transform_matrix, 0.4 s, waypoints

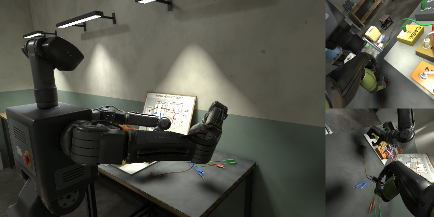R 606 -187 162, 26 4 -97, -17 99 -1, 1, tips 18 33 107, 19 53 110, 7 45 63, -10 43 56, -22 42 51. L 466 38 61, 1 0 -100, 93 -36 0, 12, tips 17 -28 106, 17 -66 108, 6 -44 74, -10 -41 66, -21 -39 59. Base. Camera -227 -735 564, 72 67 -21, 68 -74 -4
right matrix: -0.951 -0.169 0.259 0.606 -0.165 0.986 0.038 -0.187 -0.261 -0.006 -0.965 0.162; gripper: 0.001; thumb: 0.018 0.033 0.107; index: 0.019 0.053 0.110; middle: 0.007 0.045 0.063; ring: -0.010 0.043 0.056; little: -0.022 0.042 0.051
left matrix: 0.357 0.934 0.006 0.466 0.934 -0.357 0.005 0.038 0.007 0.004 -1.000 0.061; gripper: 0.012; thumb: 0.017 -0.028 0.106; index: 0.017 -0.066 0.108; middle: 0.006 -0.044 0.074; ring: -0.010 -0.041 0.066; little: -0.021 -0.039 0.059
base: 0.000 0.000 0.000

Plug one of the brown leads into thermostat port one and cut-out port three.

right matrix: -0.951 -0.169 0.259 0.606 -0.165 0.986 0.039 -0.186 -0.262 -0.006 -0.965 0.162; gripper: 0.000; thumb: 0.019 0.042 0.102; index: 0.022 0.039 0.100; middle: 0.007 0.044 0.063
left matrix: 0.534 0.846 0.004 0.460 0.846 -0.534 0.005 0.025 0.006 0.001 -1.000 0.047; index: 0.017 -0.067 0.107; middle: 0.006 -0.043 0.074; ring: -0.010 -0.040 0.065; little: -0.022 -0.039 0.059
